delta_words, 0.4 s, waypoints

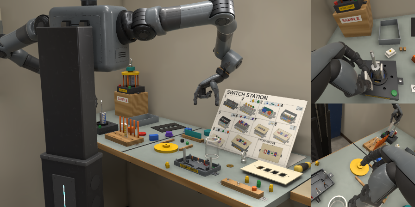R 224 338 1551, -8 95 -31, -91 5 42, 53, tips 17 -1 124, 28 94 125, 6 44 75, -13 40 66. L -353 431 1917, 29 94 -18, -31 -9 -95, 7, tips 16 -30 123, 25 -62 125, 6 -45 64, -14 -43 56. Base. Camera 581, 0 21 98, 100 1 0

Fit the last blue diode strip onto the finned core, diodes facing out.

R right 0t500500500i500500500m500500500r500500500 L right 26 away 45 cw 14 close 7t503488496i499512496m500501501r500500500
